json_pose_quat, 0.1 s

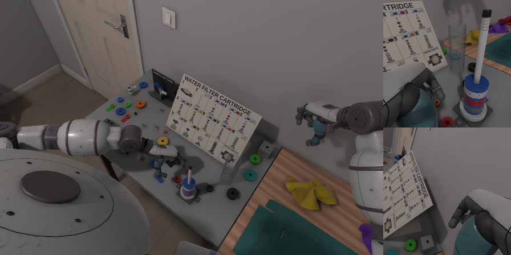R 662 -422 396, -1 3 -100, 89 46 0, 42, tips 22 14 150, 22 99 147, 9 55 93. L 498 13 90, -32 -33 -89, -71 70 -1, 33, tips 24 -21 139, 24 -95 140, 9 -54 91. Base. Camera 69 -169 1063, 57 15 -81, 31 -95 4
{"right": {"position": [0.662, -0.422, 0.396], "rotation": [0.012, -0.521, -0.854, -0.009], "gripper": 0.042, "thumb": [0.022, 0.014, 0.150], "index": [0.022, 0.099, 0.147], "middle": [0.009, 0.055, 0.093]}, "left": {"position": [0.498, 0.013, 0.090], "rotation": [0.218, 0.376, -0.896, 0.095], "gripper": 0.033, "thumb": [0.024, -0.021, 0.139], "index": [0.024, -0.095, 0.140], "middle": [0.009, -0.054, 0.091]}, "base": [0.000, 0.000, 0.000]}

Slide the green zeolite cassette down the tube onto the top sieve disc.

{"right": {"position": [0.675, -0.418, 0.346], "rotation": [0.020, -0.464, -0.886, -0.012], "gripper": 0.041, "thumb": [0.022, 0.015, 0.149], "index": [0.022, 0.099, 0.146], "middle": [0.009, 0.054, 0.093]}, "left": {"position": [0.515, 0.063, 0.071], "rotation": [0.224, 0.352, -0.904, 0.090], "gripper": 0.034, "thumb": [0.024, -0.022, 0.139], "index": [0.024, -0.096, 0.140], "middle": [0.009, -0.054, 0.092]}}
